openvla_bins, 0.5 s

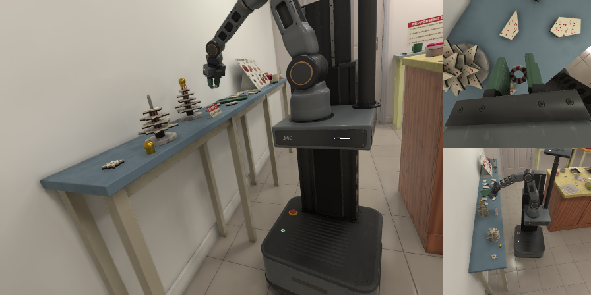R -41 -326 1122, -7 67 74, 87 -32 38, 26. Base. Camera 1042, -20 -93 -32

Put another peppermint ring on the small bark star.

83 152 47 118 82 113 63 128 128 128
